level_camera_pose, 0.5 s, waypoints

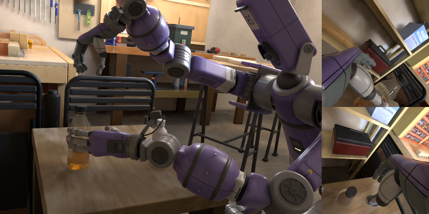R -194 118 858, 0 100 0, -96 0 28, 44, tips 15 18 125, 22 77 125, 4 76 125, -13 77 122. L -162 270 764, -58 11 81, 81 1 58, 90, tips 15 6 124, 21 -99 125, 3 -99 126, -13 -100 122. Camera 410, 3 23 97, 99 -11 0
R452529465500600500404500528044t500500500i500500500m500500500r500500500 L460568441442511581581501558090t500500500i500500500m500500500r500500500

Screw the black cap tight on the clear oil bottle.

done
